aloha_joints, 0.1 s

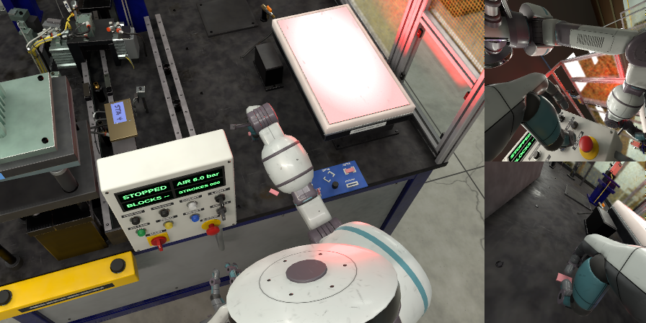R joints 33 18 12 95 -2 -86 26, 708 -509 40, -2 1 -100, 76 -65 -2, 2, tips 24 41 134, 27 72 135, 9 55 82. L joints -12 29 -27 128 -24 42 -7, 335 -37 181, 78 -60 14, 48 44 -76, 50, tips 21 -23 153, 30 -93 154, 6 -93 154. Torso joints 539. Base. Camera -23 203 1413, 41 -36 -84, -68 -74 -1
[-0.214, 0.500, -0.474, 2.230, -0.424, 0.741, -0.115, 0.42, 0.021, -0.023, 0.153, 0.030, -0.093, 0.154, 0.006, -0.093, 0.154, 0.578, 0.321, 0.203, 1.667, -0.043, -1.509, 0.456, 0.01, 0.024, 0.041, 0.134, 0.027, 0.072, 0.135, 0.009, 0.055, 0.082, 0.539, 0.000, 0.000, 0.000]

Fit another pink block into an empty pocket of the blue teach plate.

[-0.214, 0.500, -0.474, 2.231, -0.424, 0.740, -0.115, 0.42, 0.021, -0.022, 0.153, 0.030, -0.093, 0.155, 0.006, -0.093, 0.154, 0.571, 0.326, 0.206, 1.675, -0.030, -1.508, 0.444, 0.00, 0.025, 0.045, 0.131, 0.028, 0.069, 0.134, 0.009, 0.055, 0.082, 0.538, 0.000, 0.000, 0.000]
